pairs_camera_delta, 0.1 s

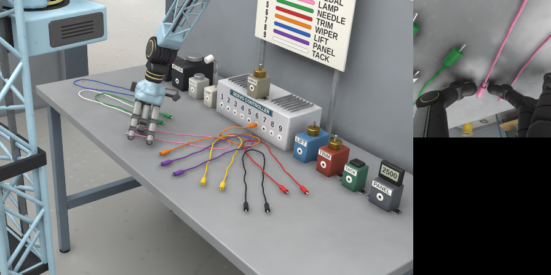R -226 -32 1950, -29 89 34, 9 38 -92, 19, tips 0 -22 157, 30 125 157, 0 20 160, -30 125 157. Camera 866, 4 -89 -45

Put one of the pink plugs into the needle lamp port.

position x=+0 y=+4 z=+0 rotation rx=-0.6 ry=+0.0 rz=+0.1 grip=-7 thumb thumb_x=+0 thumb_y=+3 thumb_z=+1 index index_x=+0 index_y=+0 index_z=+0 middle middle_x=+0 middle_y=-5 middle_z=+0 ring ring_x=+0 ring_y=+1 ring_z=+0
